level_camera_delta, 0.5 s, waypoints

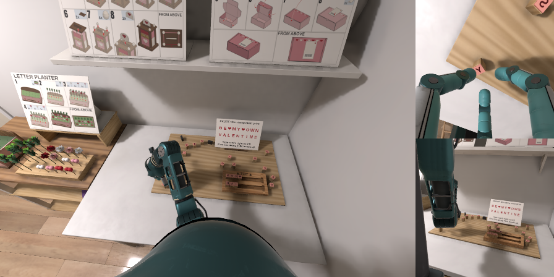R -209 697 340, 1 100 0, 100 -1 -3, 32, tips 0 -23 152, 22 13 152, -20 12 152. Base. Camera 785, 0 76 64, 100 0 0

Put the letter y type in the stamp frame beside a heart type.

R498545501500499501501t500498500i500500500m499501500 B500500500
